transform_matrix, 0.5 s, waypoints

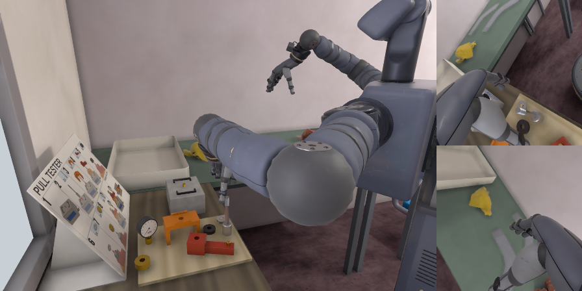R 500 -169 365, 0 0 -100, 100 0 0, 96, tips 15 -12 123, 21 106 124, 4 106 125, -13 107 122, -28 104 102. L 327 337 157, 0 0 -100, -50 86 0, 96, tips 15 12 123, 23 -106 124, 6 -101 126, -10 -40 66, -21 -39 59. Base. Camera -125 812 505, 68 -66 -32, -70 -71 -1
right matrix: 0.001 1.000 -0.001 0.500 1.000 -0.001 0.000 -0.169 0.000 -0.001 -1.000 0.365; gripper: 0.096; thumb: 0.015 -0.012 0.123; index: 0.021 0.106 0.124; middle: 0.004 0.106 0.125; ring: -0.013 0.107 0.122; little: -0.028 0.104 0.102
left matrix: -0.864 -0.504 -0.001 0.327 -0.504 0.864 0.003 0.337 -0.001 0.003 -1.000 0.157; gripper: 0.096; thumb: 0.015 0.012 0.123; index: 0.023 -0.106 0.124; middle: 0.006 -0.101 0.126; ring: -0.010 -0.040 0.066; little: -0.021 -0.039 0.059
base: 0.000 0.000 0.000

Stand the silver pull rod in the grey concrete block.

left matrix: -0.864 -0.504 -0.001 0.326 -0.504 0.864 0.003 0.339 -0.001 0.003 -1.000 0.156; gripper: 0.076; thumb: 0.015 -0.005 0.124; index: 0.024 -0.093 0.126; middle: 0.006 -0.094 0.125
